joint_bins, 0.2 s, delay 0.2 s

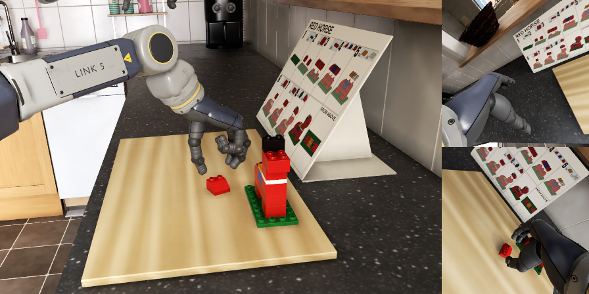R joints 70 61 -87 97 48 -61 22, 527 -292 964, 0 0 -100, 99 11 0, 42, tips 15 18 124, 24 75 125, 6 75 125, -10 41 66, -22 39 59. L joints 37 93 -60 96 64 -98 51, 536 147 1218, 0 0 -100, -100 0 0, 96, tips 15 12 123, 21 -106 124, 4 -106 125, -13 -107 122, -28 -104 102. Torso joints 659. Base. Camera 286 -906 1253, 35 86 -36, 92 -39 -3

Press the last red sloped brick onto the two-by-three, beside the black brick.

129 125 121 124 124 136 128 112 128 128 128 128 128 128 128 128 128 128 128 128 128 128 128 128 128 128 128 128 128 128 255 128 128 128 128 128 128 128 128 128 128 128 128 128 128 128 128 128 128 128
